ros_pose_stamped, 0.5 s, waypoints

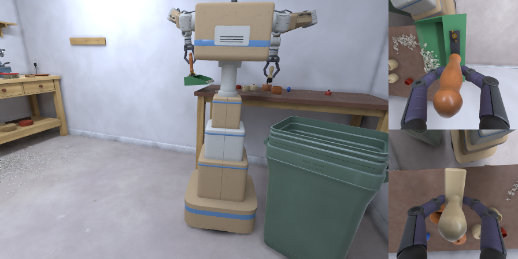R 291 -312 1010, 1 0 -100, 26 97 1, 29, tips 0 -22 146, 0 24 145. L 469 324 1091, -3 -18 -98, 17 97 -18, 25, tips 0 21 146, 0 -21 147. Base. Camera -1405 12 1116, 94 14 -32, 15 -99 2
right_pose: {position: {x: 0.2914, y: -0.3119, z: 1.0105}, orientation: {x: 0.130, y: 0.992, z: 0.003, w: 0.003}}
right_gripper: {position: 0.0290}
right_thumb: {thumb_x: 0.0000, thumb_y: -0.0220, thumb_z: 0.1461}
right_index: {index_x: 0.0000, index_y: 0.0236, index_z: 0.1451}
left_pose: {position: {x: 0.4688, y: 0.3238, z: 1.0906}, orientation: {x: -0.086, y: -0.992, z: 0.091, w: 0.009}}
left_gripper: {position: 0.0247}
left_thumb: {thumb_x: 0.0000, thumb_y: 0.0206, thumb_z: 0.1456}
left_index: {index_x: 0.0000, index_y: -0.0207, index_z: 0.1468}
base: {forward: 0.0000, left: 0.0000, turn_left: 0.000}

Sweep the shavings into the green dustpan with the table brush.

right_pose: {position: {x: 0.2914, y: -0.3118, z: 1.0108}, orientation: {x: 0.130, y: 0.992, z: 0.003, w: 0.003}}
right_gripper: {position: 0.0147}
right_thumb: {thumb_x: 0.0000, thumb_y: 0.0059, thumb_z: 0.1332}
right_index: {index_x: 0.0000, index_y: -0.0165, index_z: 0.1231}
left_pose: {position: {x: 0.4649, y: 0.2960, z: 1.0924}, orientation: {x: -0.081, y: -0.992, z: 0.093, w: 0.006}}
left_gripper: {position: 0.0098}
left_thumb: {thumb_x: 0.0000, thumb_y: -0.0051, thumb_z: 0.1348}
left_index: {index_x: 0.0000, index_y: 0.0222, index_z: 0.1189}
base: {forward: 0.0056, left: 0.0203, turn_left: 0.011}
